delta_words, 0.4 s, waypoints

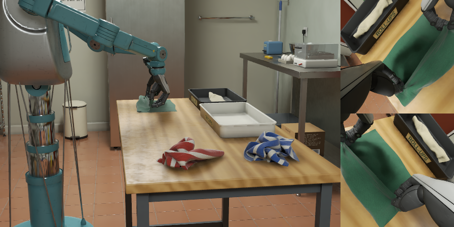R -83 407 2107, -54 83 -15, 80 56 22, 0, tips 15 43 123, 21 55 126, 5 52 124. L -111 407 2318, -56 83 0, -83 -56 1, 0, tips 13 -44 124, 22 -50 126, 2 -49 126. Base. Camera 437, 0 21 98, 100 1 0

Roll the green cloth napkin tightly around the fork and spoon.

R down 3 away 2 tipaway 2 tipright 6 open 1t502509497i499489496m500499500 L down 4 away 1 tipright 6t505474487i496520491m503510494 B500500500
